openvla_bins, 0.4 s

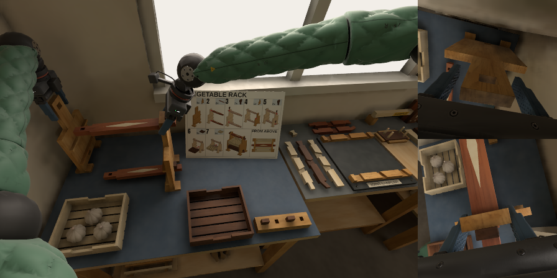R -150 -49 640, -53 64 56, -14 -71 69, 60. L -534 -107 698, -2 69 72, -12 -72 68, 85. Camera 711, 2 -69 -72

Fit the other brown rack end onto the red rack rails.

128 128 128 128 128 128 116 128 128 128 127 128 128 56
